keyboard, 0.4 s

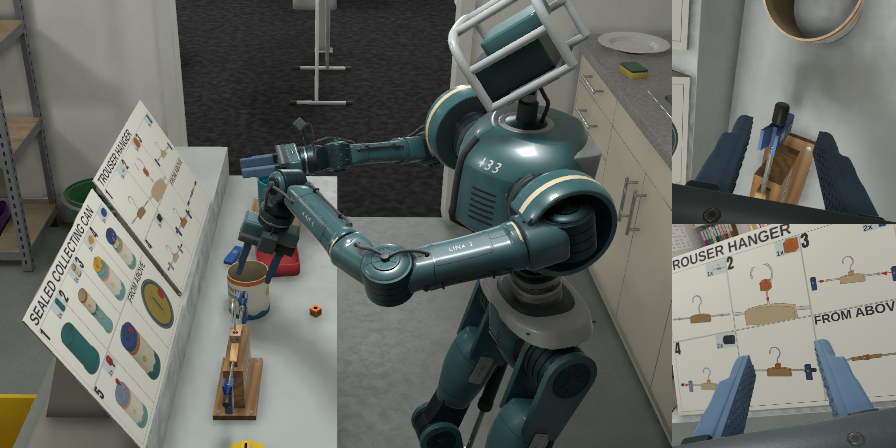R -195 850 1746, -98 7 -17, -17 5 99, 47. L -156 937 1449, -34 94 1, 94 34 -1, 49. Base. Camera 1104, 0 49 87, 100 -1 0

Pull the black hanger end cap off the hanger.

L> a6 f13 s2 x17
